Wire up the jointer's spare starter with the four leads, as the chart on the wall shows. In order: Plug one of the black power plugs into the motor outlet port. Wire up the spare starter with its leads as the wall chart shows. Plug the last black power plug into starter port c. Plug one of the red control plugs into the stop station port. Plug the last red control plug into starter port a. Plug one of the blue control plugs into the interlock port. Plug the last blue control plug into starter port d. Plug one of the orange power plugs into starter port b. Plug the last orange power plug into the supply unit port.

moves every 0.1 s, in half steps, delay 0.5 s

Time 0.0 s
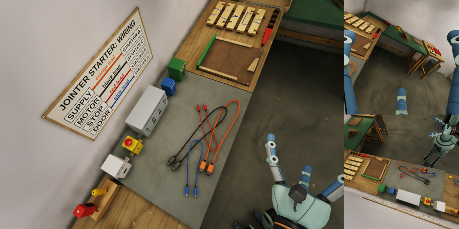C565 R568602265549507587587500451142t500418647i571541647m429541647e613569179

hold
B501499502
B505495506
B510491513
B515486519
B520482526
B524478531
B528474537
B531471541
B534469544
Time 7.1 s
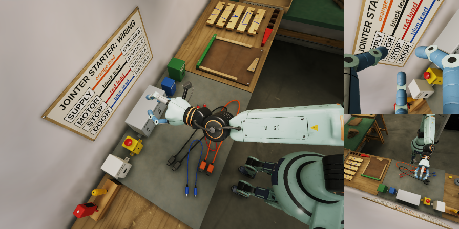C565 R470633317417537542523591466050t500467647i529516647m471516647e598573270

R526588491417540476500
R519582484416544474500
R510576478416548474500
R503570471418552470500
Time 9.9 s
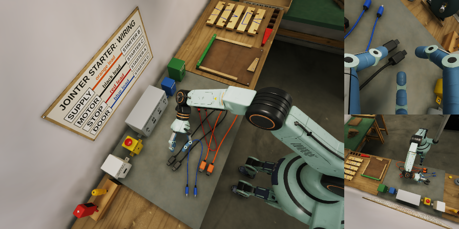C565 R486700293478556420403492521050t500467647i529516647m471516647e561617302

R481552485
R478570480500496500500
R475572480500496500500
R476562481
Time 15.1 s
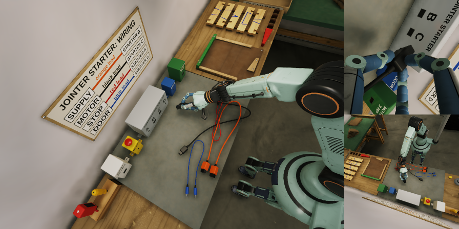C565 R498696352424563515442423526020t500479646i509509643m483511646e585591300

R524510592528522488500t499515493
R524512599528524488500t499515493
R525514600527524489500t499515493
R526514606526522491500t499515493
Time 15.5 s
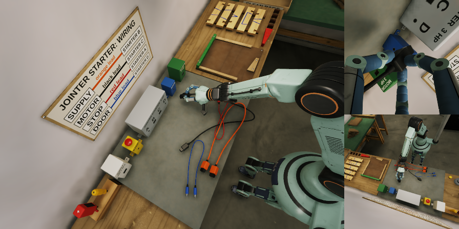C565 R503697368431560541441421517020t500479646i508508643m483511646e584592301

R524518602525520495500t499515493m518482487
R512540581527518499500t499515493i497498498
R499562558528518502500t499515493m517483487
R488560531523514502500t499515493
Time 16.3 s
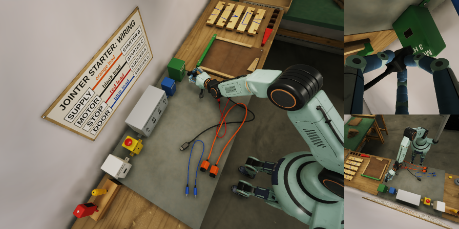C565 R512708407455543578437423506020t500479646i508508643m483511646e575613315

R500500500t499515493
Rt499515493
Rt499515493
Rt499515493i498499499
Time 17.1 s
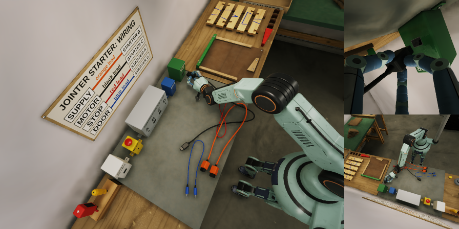C565 R510714409458536583438421503019t500479646i508508643m483511646e571621317

R473504511501496498500t499515494
R477504508500496500500t499515494
R485502507t499515494i499499500
R491504506t499515493
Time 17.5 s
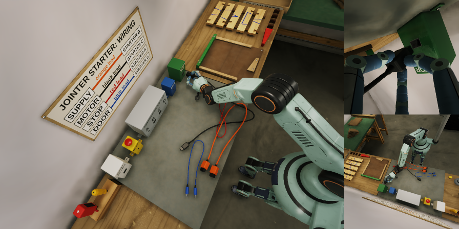C565 R508714410457536583438422502019t500479646i508508643m483511646e570622317

R493506507497500501500t499515493m517481487
R495510507493500503500t499515493
R497516508492500504500t499515493
R493518510493500503500t499515493m517481487
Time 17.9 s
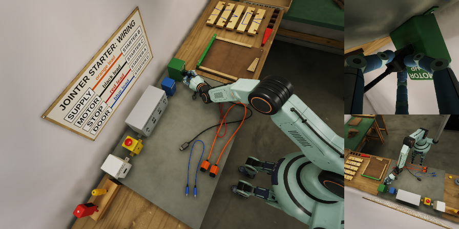C565 R504715411455536582438422501019t500479646i508508643m483511646e569625318

R491518513493498500500t499515493
R488514514t499516493
R485510514t500516493i491492493m519487490
R486510513497500501500
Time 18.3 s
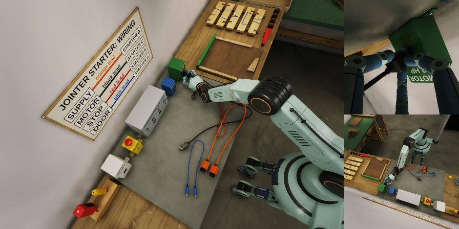C565 R503716412455537581440420503021t500479646i509508643m482512646e569626318

hold
hold
hold
hold
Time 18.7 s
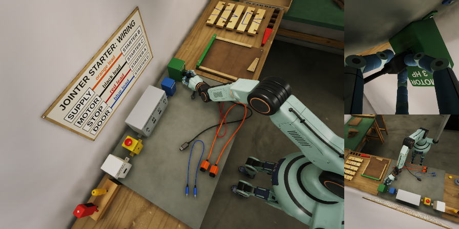C565 R502717412454539580440420504022t500478646i509507643m482513646e569628319

hold
R496508509496500499500
R496508509493500500500
R492508512
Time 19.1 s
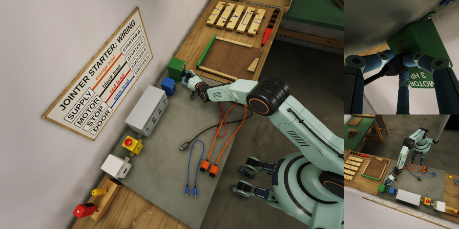C565 R501717413454538580440420504020t500478646i508506641m483515645e569628319

R488508514
R487508515
R487508518
hold
hold
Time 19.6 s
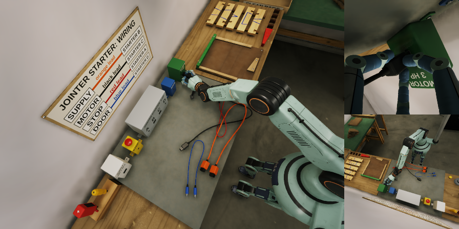C565 R501717413454540579441420505020t500478646i508506641m484515645e569628319

R495508514
hold
hold
hold
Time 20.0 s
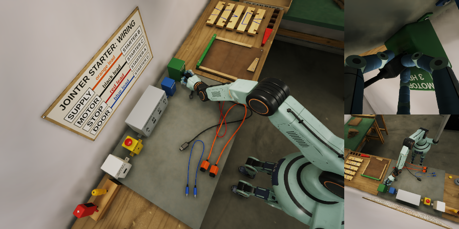C565 R499717413454540579441420506019t500479646i508503640m486517645e568629319

hold
R501512516
R503514517497500501500
R499514519
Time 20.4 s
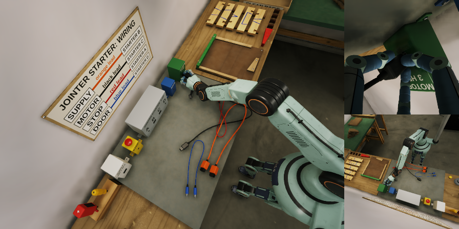C565 R499717413454540579441420506018t500479646i508503640m486517645e568629319

R494514520496502499500
R491512520
R493512517
hold
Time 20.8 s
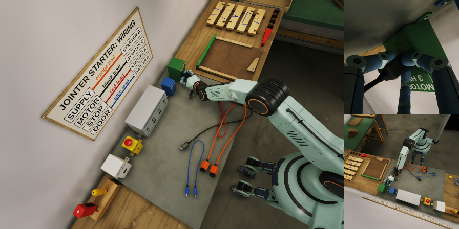C565 R499717414453540579441420505019t500480645i509503641m487518645e568629319

hold
hold
hold
R497506508t500510496i492498497m510487495
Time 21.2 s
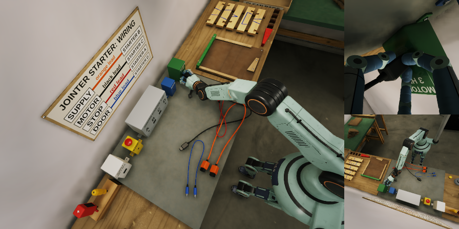C565 R498718415453540579441419506018t500480645i511503641m488518644e568631320

R499504502t500503499i497499499m503495499
R499504502t500499500i501501500m499500500
R501504503t500497500i503502500m497502500
R507502500493502503500t500496499i505503500m496502500
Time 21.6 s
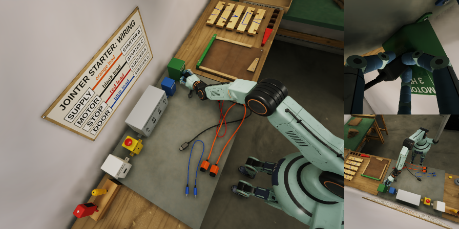C565 R498718415453540579441419506018t500480645i511503641m488517644e568631320

R516500494490502508500t500491500i512508503m489502502
R530494489483504515500t500490500i512509504m486500502
R539490483475506519500t500494501i510508504m490497502
R535492485474506521500t500499501i506505503
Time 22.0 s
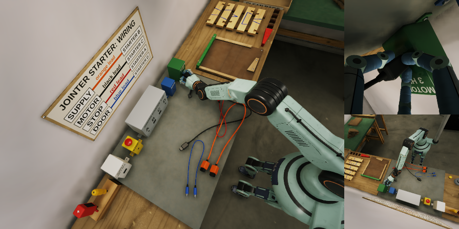C565 R498718415454541579441419507021t500478646i511503641m487518644e568630319

R526492491476506520500i503503502m499497501
R517494497474506521500i502502501
R510494500472506522500
R508494503471508524500
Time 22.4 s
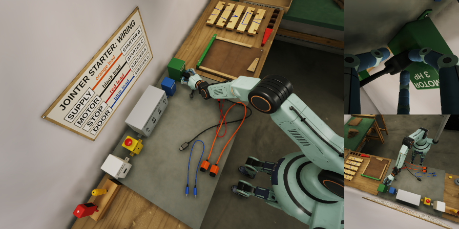C565 R503717412452546575450416519044t500468646i523512645m474519646e572624320

R506494502471508524500
R505494503471506524500
R505494503470506526500t500505500i495498500m504497500
R505492503471506524500
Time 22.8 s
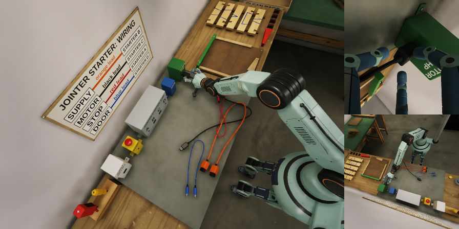C565 R507715411447551567465414538045t500469647i526515647m473516647e576619320

R505490503471508524500t500505500i495497500m504497500
R503492502470508526500t500505500i496497500m505497500
R502492504470506526500t500504499i495497498m505497498
R502494504470506526500t500515493i481489490m519489490
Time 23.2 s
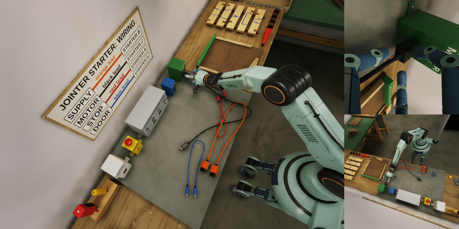C565 R508714411441555559482420557044t500470647i526515647m474515647e579618323

R504494505470508526500t500504500i496498500m504498500
R504498505471508524500
R502500504474506523500t500497504i504502505m496502505
R503502502480504518500t500502501i499499502m501500502
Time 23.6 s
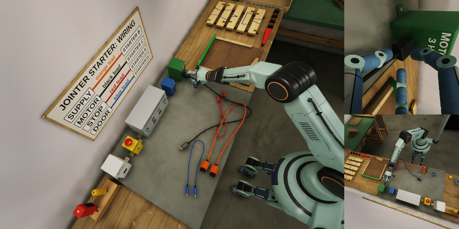C565 R509712412434556550499433574030t500477646i520511646m480511646e583618325

R502502501486502513500t500504500m503498500
Rt500505500i495497500m505498500
Rt500505500m504498500
Rt500505500i497498500m504498500
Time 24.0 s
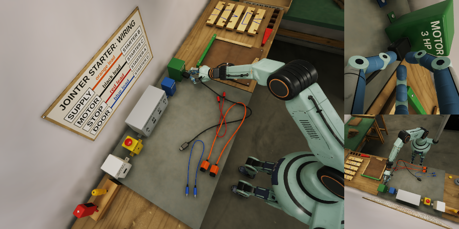C565 R509711412427553542514451586019t500481646i515509646m485509646e585620328

Rt500508496i489494494m510494494
Rt500502499i497498498m503498498
R499504502500502500500t500499501i501501501m499500501
R497510505
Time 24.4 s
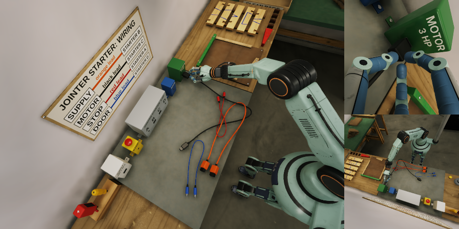C565 R509712412424552539517458589009t500487647i511506647m489507647e586621329

R494510505
R491508506
R490504508
R486502510
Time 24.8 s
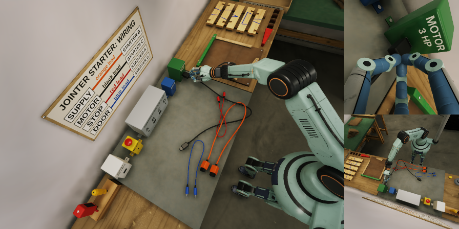C565 R509712413424552540518458589002t500490646i507504646m492504645e586621329

R479502512m498502502
R471502517t500501500m498503502
R467504519
R466504520m497504503
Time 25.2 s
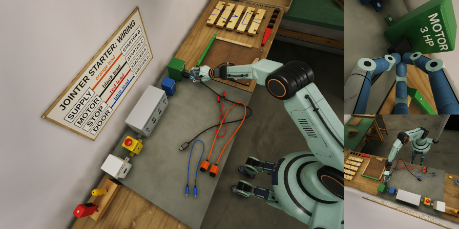C565 R509713414424552540518457589003t500490647i509505647m493503645e585623330

R473506515m496503503
Rt500500502
Rm495504503
Rt500500502
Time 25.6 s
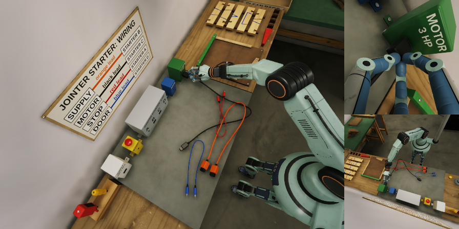C565 R507713415425552540517458589002t500491645i509505647m493504645e585625330

Rm494504504
R479504510t500499502
R487504508
R495502504t500498502m493504504
R502500501t500492502i505503500m488507503
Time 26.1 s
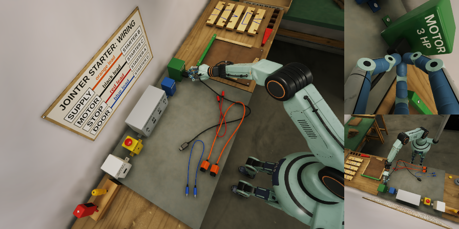C565 R507713415424553539517458589002t500491646i509505647m493504645e585625331

R503502499t500485501i510505500m482511502
R501502498t500486500i509505500m484509501
Rt500494499m496502498
R501498498t500500499m503498498
R508492496t500502499m505497498
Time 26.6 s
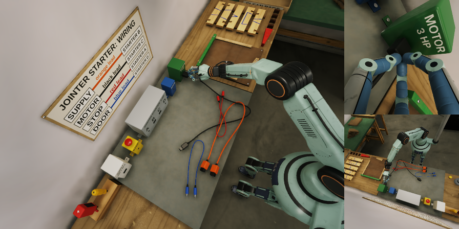C565 R508712415424552540517458589004t500491647i509505647m492505647e585623330

R518484491t500496499i505503500m498501499
R533474484i505503500
R541470480
R535474481
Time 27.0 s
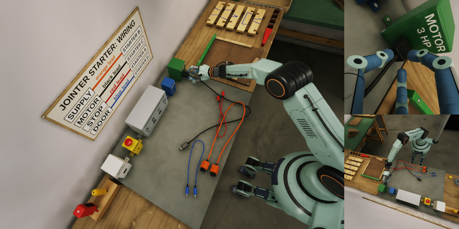C565 R508712415424552540518457589030t500477647i518510647m478513648e585623330

R526482484
R513490492
R504496498500500500500
hold
